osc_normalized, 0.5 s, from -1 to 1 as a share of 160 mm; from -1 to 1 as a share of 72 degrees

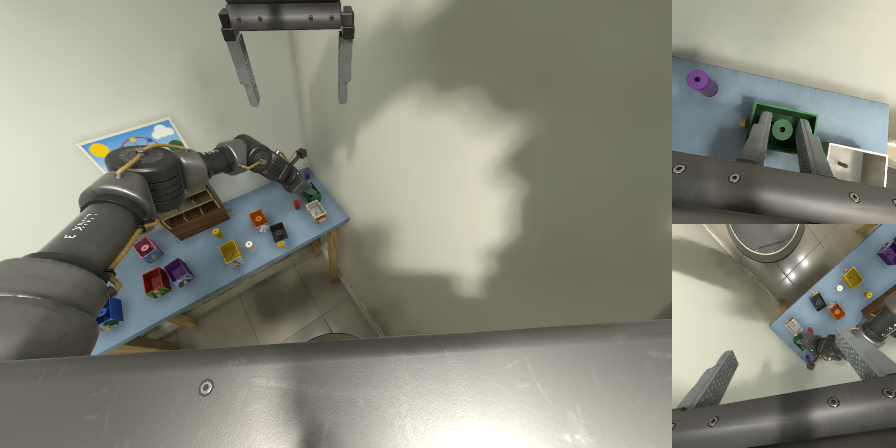R 440 30 513, 0 0 -100, 0 100 0, 110. L 691 57 45, 27 -49 -83, -87 -48 0, 28. Base. Camera 121 -4 670, 55 -3 -84, -6 -100 0

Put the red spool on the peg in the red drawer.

[0.000, 0.000, 0.000, 0.000, 0.000, 0.000, -1.00, -0.174, 0.195, 0.203, 0.154, 0.091, 0.000, 0.43, 0.000, 0.000, 0.000]
